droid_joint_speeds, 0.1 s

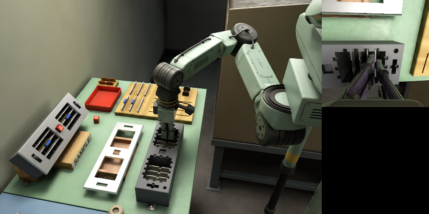R joints 75 109 -76 132 110 -91 60, 563 -40 40, 1 -7 -100, 0 -100 7, 2. Torso joints 585. Base. Camera 428 666 706, 18 -78 -61, -98 -21 -2

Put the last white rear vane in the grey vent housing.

[-0.01, -0.04, -0.07, 0.05, -0.08, 0.04, 0.04, 1.00, 0.000, 0.000, 0.000, 0.00]
